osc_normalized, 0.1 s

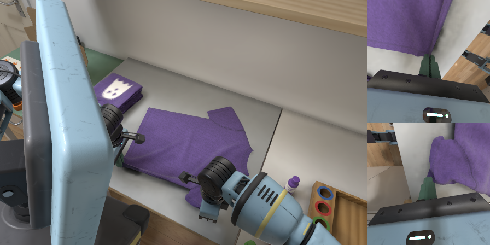R 360 -261 24, 0 0 -100, 99 13 0, 0. L 403 72 26, 0 0 -100, -99 -12 0, 3. Base. Camera 55 -296 743, 62 25 -74, 39 -92 2

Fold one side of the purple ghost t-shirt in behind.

[0.000, -0.001, -0.018, 0.000, 0.000, 0.000, 0.99, 0.000, 0.000, 0.000, 0.000, 0.000, 0.000, 0.90, 0.000, 0.000, 0.000]
